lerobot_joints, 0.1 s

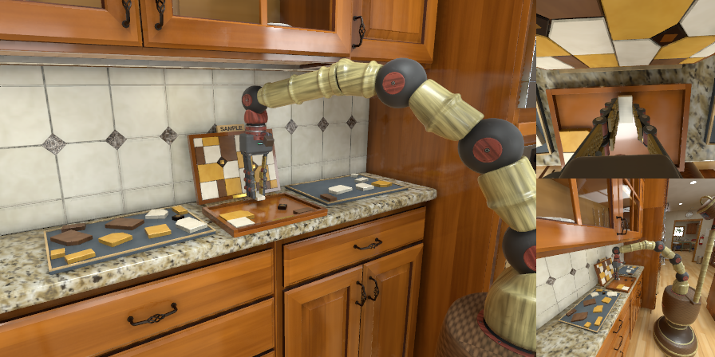R joints -4 29 16 56 0 79 23, 745 48 57, 1 1 -100, -33 -94 -1, 26. Torso joints 28. Base. Camera 39 847 351, 62 -75 -23, -77 -63 -2
{"j1.pos": -3.6, "j2.pos": 28.7, "j3.pos": 15.6, "j4.pos": 55.9, "j5.pos": 0.4, "j6.pos": 78.9, "j7.pos": 23.0, "grip.pos": 20, "t1.pos": 28.4, "forward.pos": 0.0, "left.pos": 0.0, "turn_left.pos": 0.0}

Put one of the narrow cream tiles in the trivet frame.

{"j1.pos": -3.6, "j2.pos": 28.7, "j3.pos": 15.8, "j4.pos": 56.1, "j5.pos": 0.4, "j6.pos": 78.5, "j7.pos": 23.0, "grip.pos": 16, "t1.pos": 28.4, "forward.pos": 0.1, "left.pos": 0.0, "turn_left.pos": 0.0}
